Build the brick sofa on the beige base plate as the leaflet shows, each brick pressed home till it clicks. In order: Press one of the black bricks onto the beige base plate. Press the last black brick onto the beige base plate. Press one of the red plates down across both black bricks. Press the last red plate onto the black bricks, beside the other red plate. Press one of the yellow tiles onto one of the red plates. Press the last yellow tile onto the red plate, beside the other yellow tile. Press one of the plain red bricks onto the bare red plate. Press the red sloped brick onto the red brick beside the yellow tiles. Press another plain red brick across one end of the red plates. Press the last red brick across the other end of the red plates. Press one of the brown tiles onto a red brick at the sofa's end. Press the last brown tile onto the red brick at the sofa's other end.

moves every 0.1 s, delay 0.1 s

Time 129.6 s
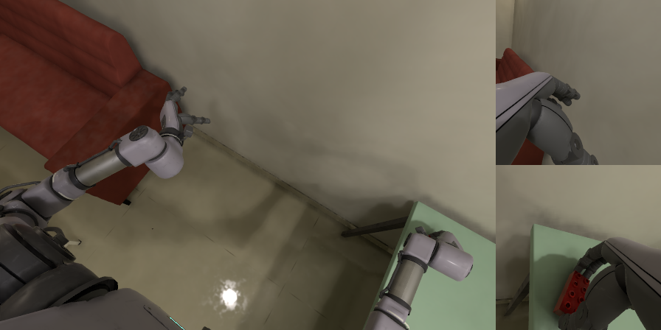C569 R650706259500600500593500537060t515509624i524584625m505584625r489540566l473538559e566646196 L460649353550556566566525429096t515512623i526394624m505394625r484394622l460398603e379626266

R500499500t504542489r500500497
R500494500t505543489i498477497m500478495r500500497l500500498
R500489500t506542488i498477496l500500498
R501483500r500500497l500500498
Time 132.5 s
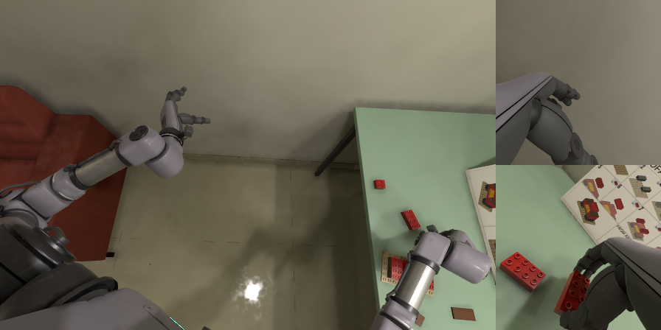C569 R650696259500600500593500537057t514511624i524583625m505583625r488542556l472540551e567646194 L459649353550556566566525429096t515512623i526394624m505394625r484394622l460398603e379626266

hold
hold
R499489499500499500500
R499478496500496500500
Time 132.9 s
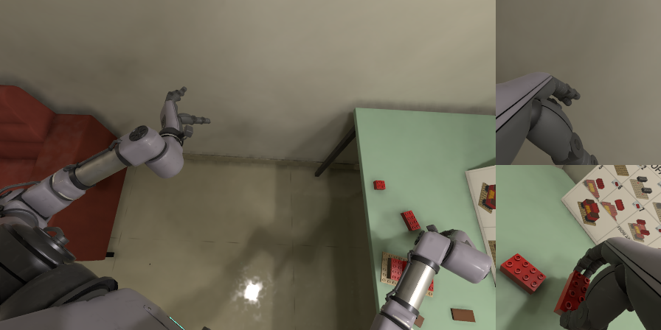C569 R650695259500600500593500537057t514511624i524583625m505583625r488542556l472540551e567646194 L460649353550556566566525429096t515512623i526394624m505394625r484394622l460398603e379626266

R499469485500487500500
R497467475500477501500
R494474465500468501500
R492486461500463501500
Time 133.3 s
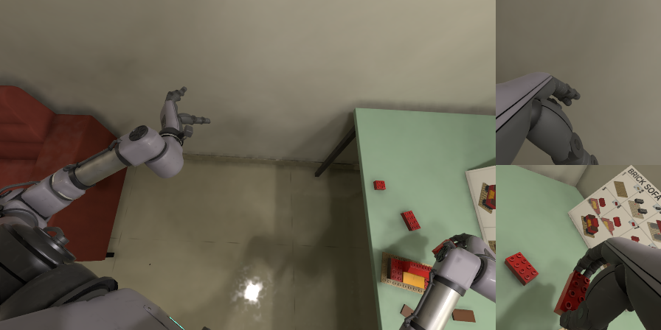C569 R649682251500600500581500559057t514511624i524583625m505583625r488542556l472540551e571646183 L460649353550556566566525429096t515512623i526394624m505394625r484394622l460398603e379626266

R491500461501463501500
R492511463501464502500
R494523470500471502500
R497530480501480501500
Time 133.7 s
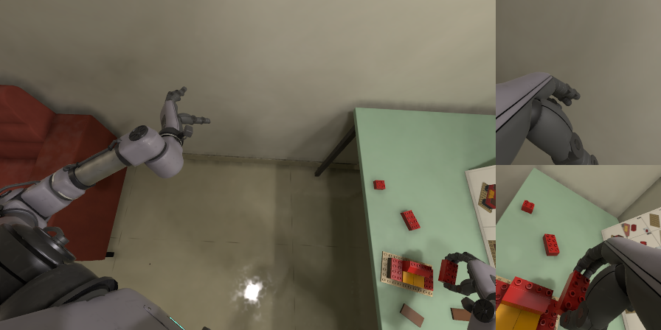C569 R645684235499600500540501591057t514511624i524583625m505583625r488542556l472540551e582635155 L460650353550556566565525429096t515512623i526394624m505394625r484394622l460398603e379626267

R498528490501490501500
R499520495
R500510499500499500500
Rt506543487r500501500
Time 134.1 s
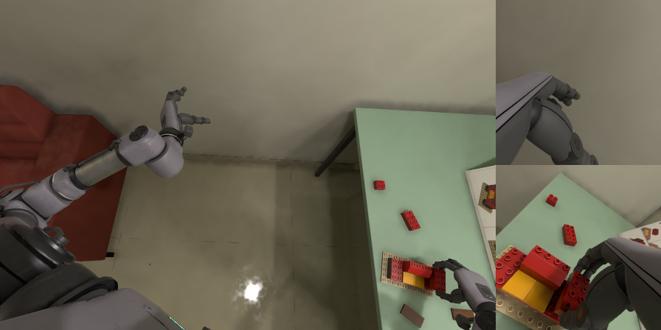C569 R645694231498600500528500596057t514511624i524583625m505583625r488542556l472540551e583634152 L460649353550556566566525429096t515512623i526394624m505394625r484394622l460398603e379626266

hold
hold
R498502500
R495503500
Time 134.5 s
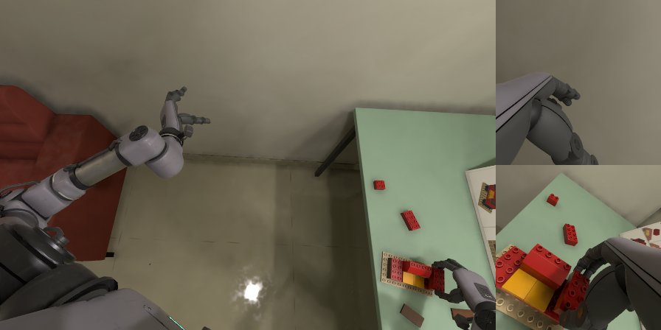C569 R645694231498600500527500596057t515511624i524583625m505583625r488543556l472540551e582634153 L460649353550556566566525429096t515512623i526394624m505394625r484394622l460398603e379626266

R494503500
R496503500
R498503500499500499500
R499503500
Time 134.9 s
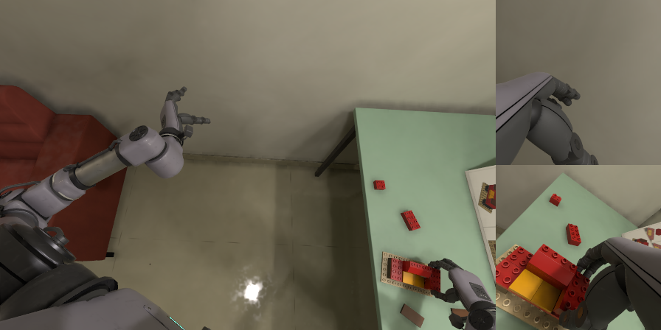C569 R643696231498600500528500596057t515511624i524583625m505583625r488543556l472540551e581635152 L460649353550556566566525429096t515512623i526394624m505394625r484394622l460398603e379626266

R499503500500500500500
R500503500
R500503500
R499504500
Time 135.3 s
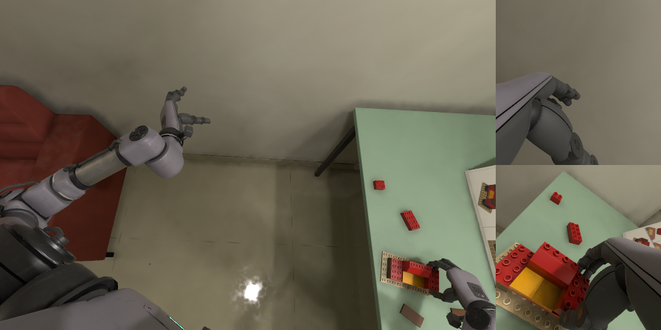C569 R643697231499600500528501596057t515511624i524583625m505583625r488543556l472540551e580636153 L460649353550556566566525429096t515512623i526394624m505394625r484394622l460398603e379626266

hold
hold
R499501499
R499499499
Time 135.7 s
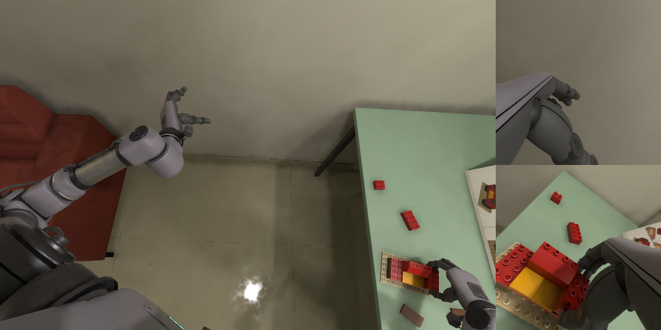C569 R643697231499600500527501596057t515511624i524583625m505583625r488543556l472540551e580636153 L460650353550556566566525429096t515512623i526394624m505394625r484394622l460398603e379626266

R498498500500499496500
R498497500499499493500
R499499500499499494500
R500502500
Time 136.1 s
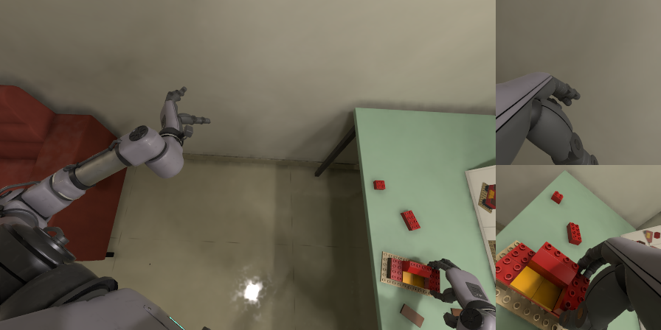C569 R642696231505600499527500596057t515511624i524583625m505583625r488543556l472540551e579636151 L460649353550556566566525429096t515512623i526394624m505394625r484394622l460398603e379626266

hold
R500502500
R500503500t504543488
R499503500
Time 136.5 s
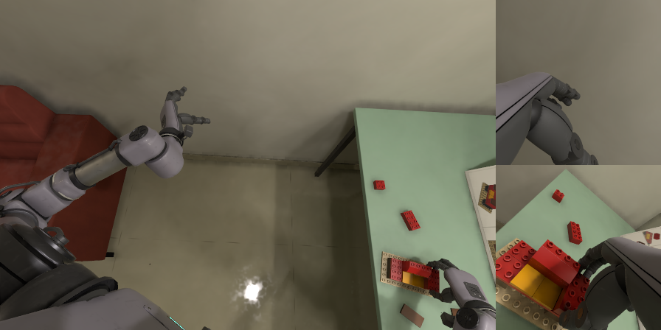C569 R642697231506600499526500597057t515511624i524583625m505583625r488543556l472540551e578637151 L460649353550556566566525429096t515512623i526394624m505394625r484394622l460398603e379626266

hold
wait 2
R500501500
R500499500
R499499500
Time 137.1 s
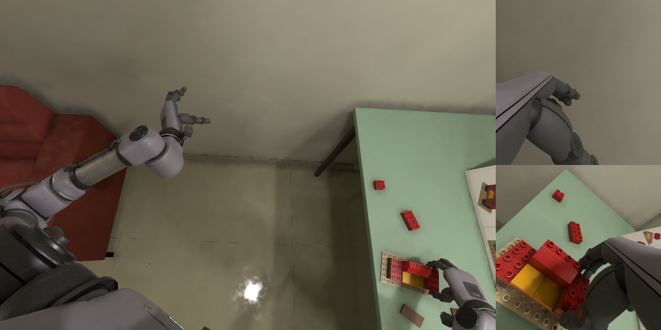C569 R642697231506600499526500597057t515511624i524583625m505583625r488543556l472540551e578637152 L460650353550556566566525429096t515512623i526394624m505394625r484394622l460398603e379626266

R499500501500501500500
R500501501
R500502500
hold
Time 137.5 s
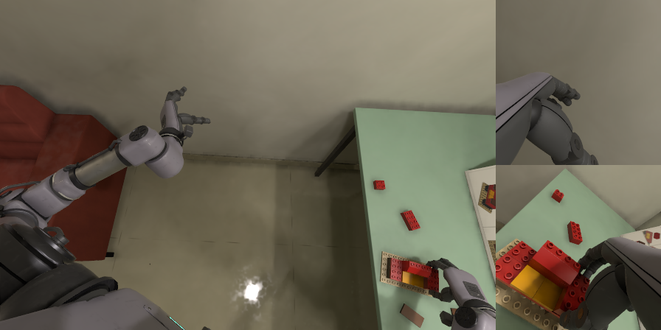C569 R642697232506600498527500596057t515511624i524583625m505583625r488543556l472540551e578637152 L460649353550556566566525429096t515512623i526394624m505394625r484394622l460398603e379626266

R499502499
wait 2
R499502499
R498506499
R497510498
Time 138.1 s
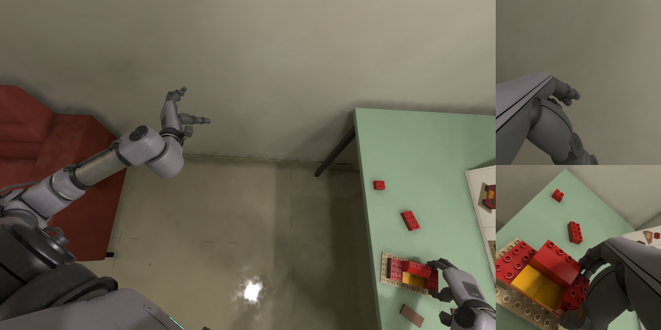C569 R642697231506600499527500596057t514511624i524583625m505583625r488543556l472540551e578637152 L460649353550556566566525429096t515512623i526394624m505394625r484394622l460398603e379626266

R496513498
R495515497
R494516497
R494516496
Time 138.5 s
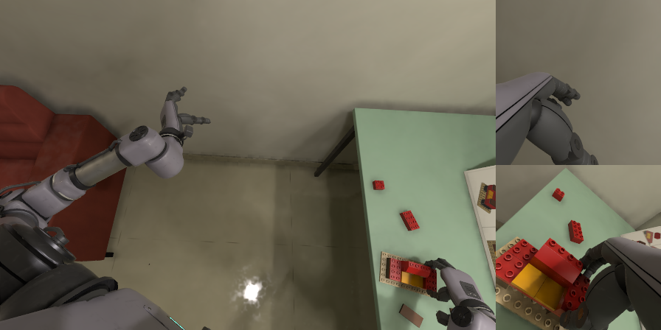C569 R642698232507600499527499596057t514511624i524583625m505583625r488543556l472540551e577638152 L460650353550556566566525429096t515512623i526394624m505394625r484394622l460398603e379626266

R493517496
R493518496
hold
hold
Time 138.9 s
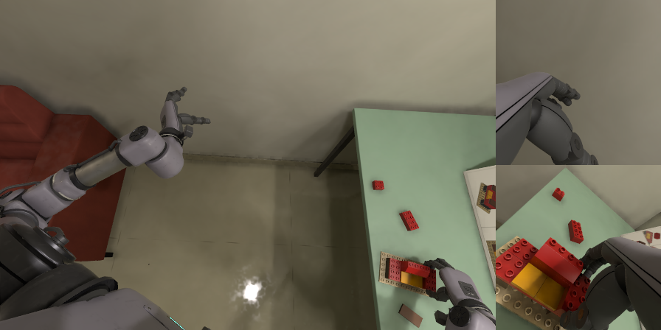C569 R642699232507600499527499596057t514511624i524582625m505583625r488543556l472540551e576638152 L460650353550556566566525429096t515512623i526394624m505394625r484394622l460398603e379626266

hold
R496509498500500501500t502523497i499489499m500490498
R499502499500500500500t500501500i500500501m500499500
R500501500t500499500i500501500m500500501
Rm500500501
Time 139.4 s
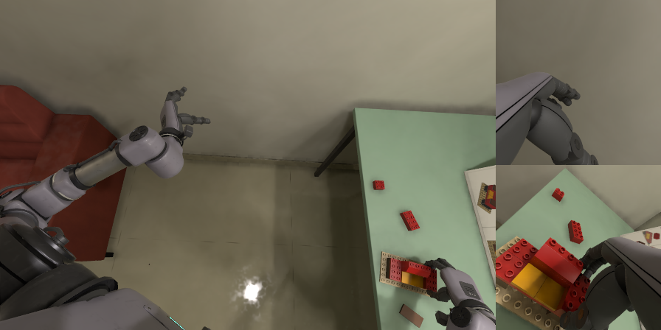C569 R642698232507600500527498596059t514510624i524583625m505584625r488543556l472540551e577638152 L460650353550556566566525429096t515512623i526394624m505394625r484394622l460398603e379626266

Rt500500499m500500499
Rt500499500i500501500m500501499
Rt500496500i500504500m500504499
Rt501492500i501509500m500509500r500498505l500499504
Rt501494500r500497506
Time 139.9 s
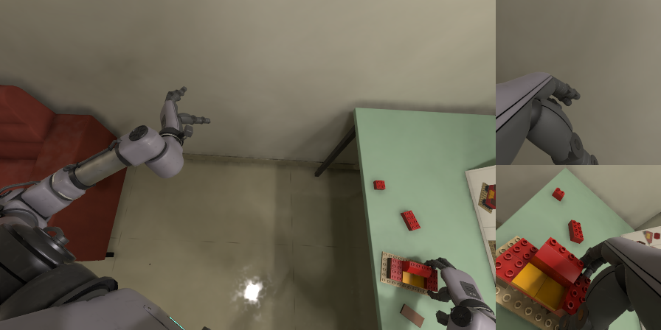C569 R642699232507600499527499596065t514506624i524586625m505586624r488543556l472540551e577638152 L460649353550556566566525429096t515512623i526394624m505394625r484394622l460398603e379626266

R500496500t501498501i500504501m500504501r500497507l500499505
R500486500i500499501m500500501r500499505l500499504
R500477505500498499500i500497500m500498500r500500504l500499504
R501473517499494497500t500501500i500498500m500498500
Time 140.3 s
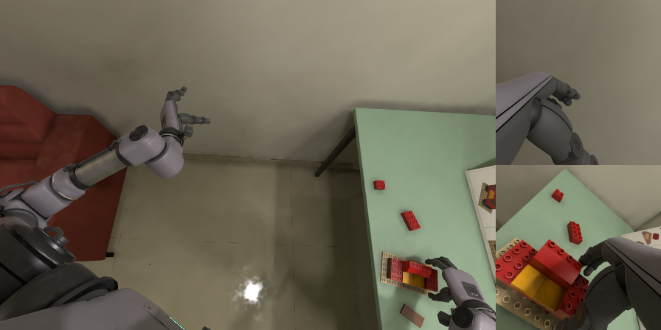C569 R642696232507600499527499596077t515501624i525593626m505593625r489539563l473539557e578637151 L460649353550556566566525429096t515512623i526394624m505394625r484394622l460398603e379626266

R500475533498489493500
R500481551498483489500
R500490562498479487500
R500498566499478486500
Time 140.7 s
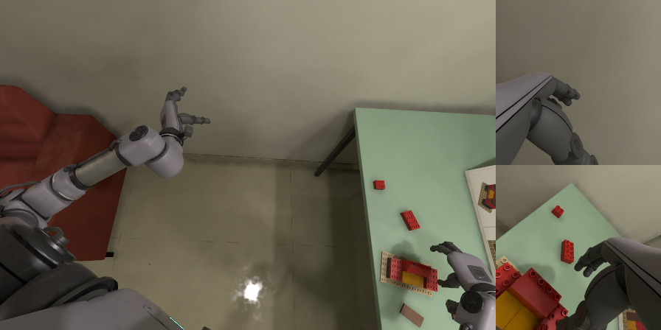C569 R643686245517598499511499599074t515502624i525591626m505591625r489540566l473538559e578640162 L460649353550556566566525429096t515512623i526394624m505394625r484394622l460398603e379626266

R500506563500479485500
R500513553501482487500
R500517539501486491500
R501517523501491494500
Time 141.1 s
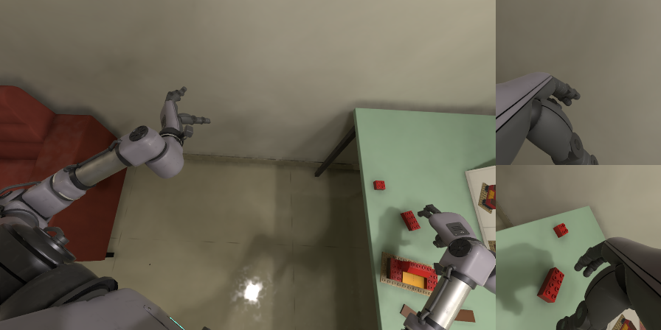C568 R643688271535593507481500598074t515502624i525591626m505591625r489540566l473538559e574644190 L460649353550556566566525429096t515512623i526394624m505394625r484394622l460398603e379626266

R500514509
R500508502
hold
R500500500
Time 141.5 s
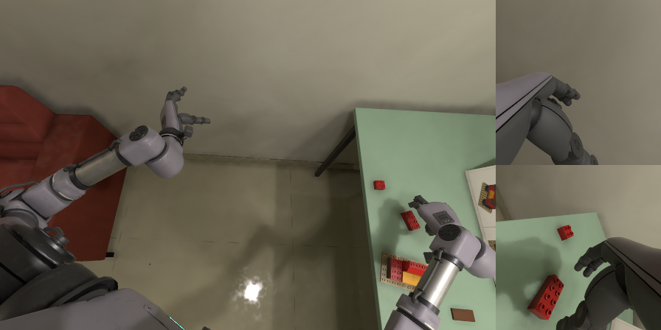C569 R643693277539591511473500596074t515502624i525591626m505591625r489540566l473538559e573643197 L460649353550556566566525429096t515512623i526394624m505394625r484394622l460398603e379626266

hold
R499504499500499500500
R500514498
R500522497
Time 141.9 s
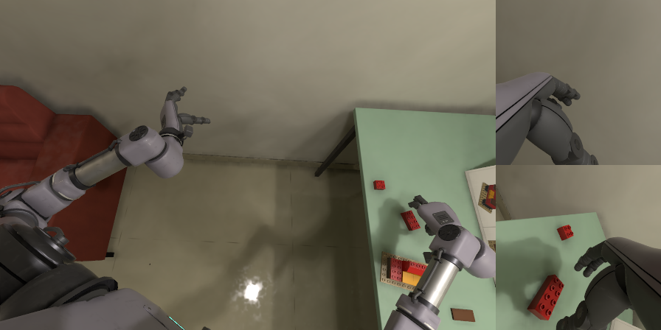C569 R643694277540591511473500596074t515502624i525591626m505591625r489540566l473538559e573643197 L460649353550556566566525429096t515512623i526394624m505394625r484394622l460398603e379626266

R499526498
R499524499
R500518500
R500511500
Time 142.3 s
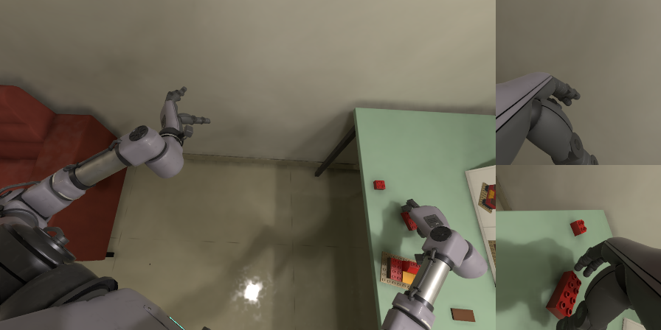C569 R643704277539591511472500596074t515502624i525591626m505591625r489540566l473538559e572643198 L460649353550556566566525429096t515512623i526394624m505394625r484394622l460398603e379626266

R500505500
hold
R500501499500499500500
hold
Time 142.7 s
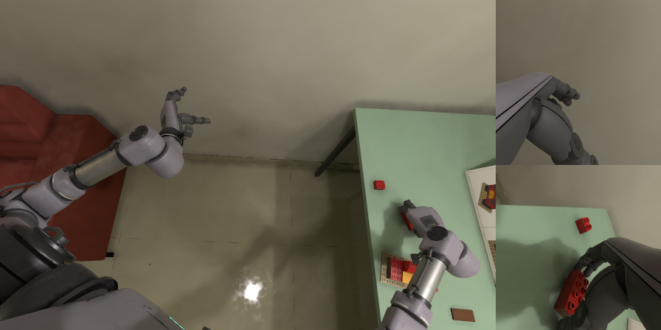C569 R643707277539591511472500596074t515502624i524591626m505591625r489540566l473538559e572642199 L460649353550556566566525429096t515512623i526394624m505394625r484394622l460398603e379626266

hold
Rt500502500i500498500m500497500
Rt500505500i500495500m500495500
Rm500495500
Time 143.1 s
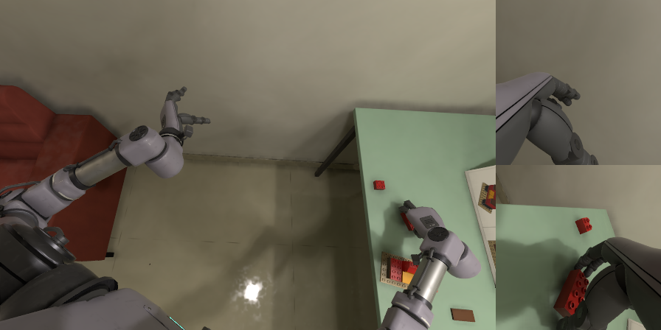C569 R643707277539591512472500596072t515503624i525591625m505590625r489540566l473538559e573642199 L460649353550556566566525429096t515512623i526394624m505394625r484394622l460398603e379626266

Rt500504500i500495500m500495500
Rt500504500i500495500m500495500
Rt500504500i500495500m500495500
Rt500499500i499495500m500500499
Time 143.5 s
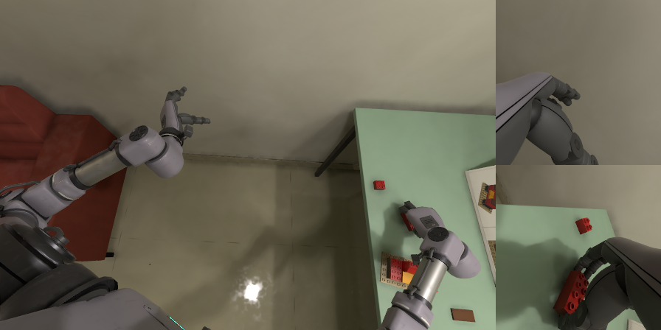C569 R643707277539591512472500596063t515508624i524587625m505584625r489540566l473538559e573642199 L460649353550556566566525429096t515512623i526394624m505394625r484394622l460398603e379626266

Ri499495500m500501500
Ri499495500
Ri500495500
Rt500505500i500498500m500498500
Rt501522498i499491499m500490498r500500498l500500499
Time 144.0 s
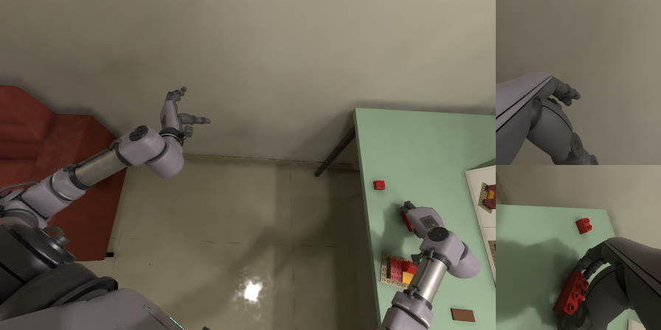C569 R643707277539591512472500596063t515506624i524583625m505585625r489540566l473538559e573642199 L460649353550556566566525429096t515512623i526394624m505394625r484394622l460398603e379626266

Rt503537493i499483498m500483496r500500497l500500497
Rt503542490i498478497m500480495
R500498500t504540490r500500497
R500493500t504542489i498475496m500477494r500500497l500500498
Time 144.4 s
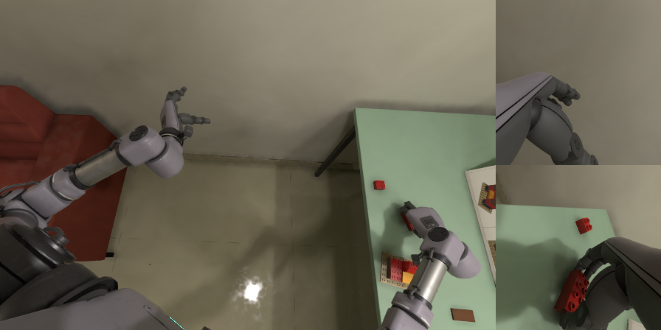C569 R643707276539591512472500596058t514511624i524583625m505583625r489540563l473538556e573642199 L460649353550556566566525429096t515512623i526394624m505394625r484394622l460398603e379626266

R500486500l500500498
R501480501r500501497l500500498
R500479501i498477496m500479495l500501498
R500482501
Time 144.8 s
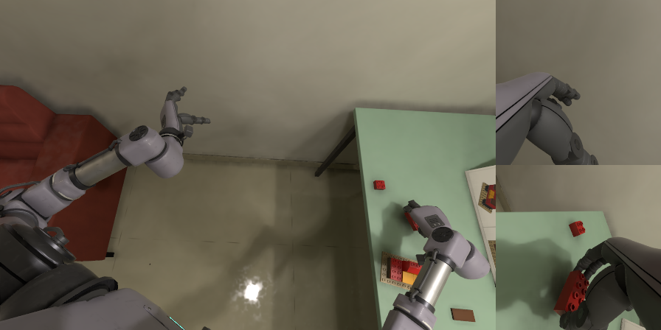C569 R643700277539591512472500596057t514510625i524582625m505582625r489541559l473538554e573643198 L460649353550556566566525429096t515512623i526394624m505394625r484394622l460398603e379626266

R500489500t505543488r500501498l500501498
hold
hold
R500500500r500501499l500501499
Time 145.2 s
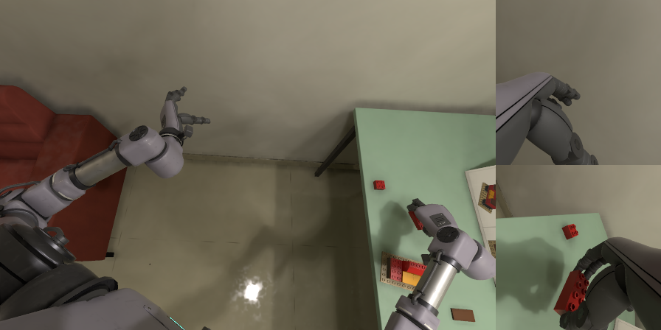C569 R643696277539591512472500596057t514510624i524582625m505582625r488542557l472539552e573643196 L460649353550556566566525429096t515512623i526394624m505394625r484394622l460398603e379626266

hold
R500496499500501500500
R498486497
R493475491500504500500
R484467478500510500500
